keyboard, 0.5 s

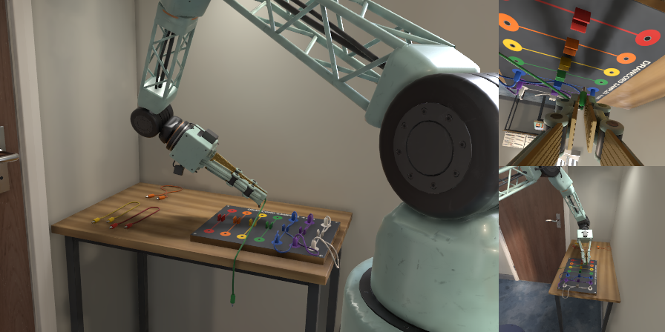R 33 391 1200, 82 56 -11, 12 1 99, 9. Base. Camera 1284, 1 25 97, 100 -3 0

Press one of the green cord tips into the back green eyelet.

> d50 f16 w23 q14 l4 x9
